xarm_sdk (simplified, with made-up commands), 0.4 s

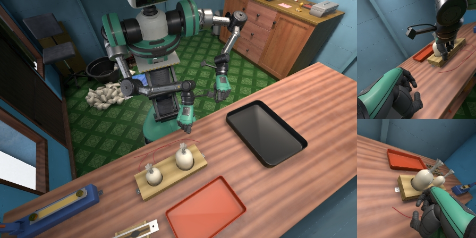R 570 25 102, 5 7 -100, 84 -55 0, 4, tips 17 33 107, 18 61 108, 6 43 74, -10 40 66, -21 39 60. L 473 208 139, 21 -26 -94, -95 17 -25, 4, tips 17 -33 106, 18 -61 108, 6 -43 74, -10 -40 66, -21 -39 60. Base. Camera 1000 -140 796, -59 15 -80, 31 95 -5
right.set_servo_cartesian([569.9, 25.4, 102.0, 179.9, -4.8, 56.8])
right.set_gripper_position(34)
right.move_thumb(17.3, 33.2, 106.7)
right.move_index(18.4, 60.8, 107.8)
right.move_middle(6.5, 43.3, 74.4)
right.move_ring(-9.8, 40.5, 66.0)
right.move_little(-20.8, 39.4, 59.9)
left.set_servo_cartesian([472.8, 208.4, 139.0, -165.0, -12.0, -103.4])
left.set_gripper_position(32)
left.move_thumb(17.4, -33.3, 106.4)
left.move_index(18.3, -60.5, 107.6)
left.move_middle(6.2, -43.4, 74.4)
left.move_ring(-9.6, -40.1, 66.3)
left.move_little(-21.2, -38.5, 59.7)
base.move(0.0, 0.0, 0.0)

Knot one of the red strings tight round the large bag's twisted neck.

right.set_servo_cartesian([568.7, 22.9, 38.9, 180.0, -4.8, 56.8])
right.move_thumb(17.3, 32.9, 106.8)
right.move_index(18.3, 60.9, 107.9)
right.move_middle(6.4, 43.2, 74.4)
right.move_ring(-9.9, 41.0, 66.0)
right.move_little(-20.5, 39.3, 60.0)
left.set_servo_cartesian([472.9, 206.3, 141.8, -165.0, -12.0, -103.4])
left.move_thumb(17.4, -32.7, 105.9)
left.move_index(17.5, -60.7, 107.9)
left.move_middle(6.2, -43.3, 74.5)
left.move_ring(-9.7, -40.2, 66.5)
left.move_little(-21.0, -38.5, 59.6)
